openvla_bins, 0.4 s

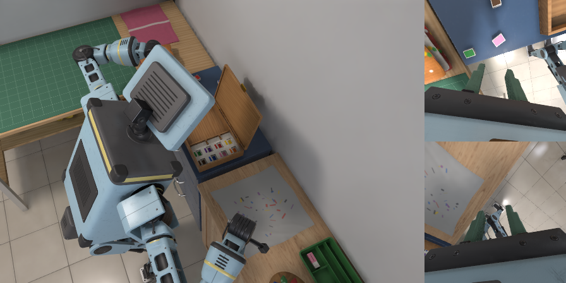R 90 378 1276, 0 56 83, -26 80 -54, 40. L -266 -288 1777, -1 56 83, -12 82 -55, 40. Base. Camera 1445, 1 -56 -83

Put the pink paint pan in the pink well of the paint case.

128 128 128 128 128 128 93 143 139 142 127 161 178 93 128 128 128
